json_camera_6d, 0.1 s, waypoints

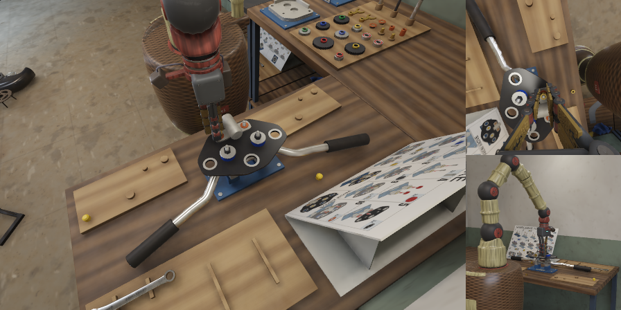R -42 -59 572, 6 57 82, -28 -78 56, 14. Camera 1422, -7 -57 -82
{"arm": {"position": [-0.042, -0.059, 0.572], "rotation": [-0.959, 0.260, -0.109, -0.275, -0.781, 0.561], "gripper": 0.014}}

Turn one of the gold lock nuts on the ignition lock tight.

{"arm": {"position": [-0.041, -0.059, 0.571], "rotation": [-0.959, 0.262, -0.106, -0.275, -0.780, 0.562], "gripper": 0.018}}
